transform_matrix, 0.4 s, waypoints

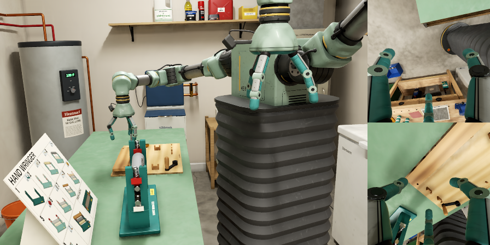R 456 -457 155, 0 0 -100, -100 7 0, 96, tips 0 -56 147, 48 28 147, -48 28 147. L 317 411 427, 0 0 -100, 0 -100 0, 142, tips 0 82 147, 71 -41 147, -71 -41 147. Base. Camera 747 994 539, -36 -91 -22, -93 37 -3
right matrix: -0.065 -0.998 0.000 0.456 -0.998 0.065 0.001 -0.457 -0.001 0.000 -1.000 0.155; gripper: 0.096; thumb: 0.000 -0.056 0.147; index: 0.048 0.028 0.147; middle: -0.048 0.028 0.147
left matrix: 1.000 0.001 -0.001 0.317 0.001 -1.000 -0.002 0.411 -0.001 0.002 -1.000 0.427; gripper: 0.142; thumb: 0.000 0.082 0.147; index: 0.071 -0.041 0.147; middle: -0.071 -0.041 0.147
base: 0.000 0.000 0.000

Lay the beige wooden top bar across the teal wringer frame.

right matrix: -0.344 -0.939 0.004 0.443 -0.939 0.344 0.000 -0.541 -0.001 -0.004 -1.000 0.090; index: 0.049 0.028 0.147
left matrix: 1.000 0.001 -0.001 0.317 0.001 -1.000 -0.001 0.410 -0.001 0.001 -1.000 0.427
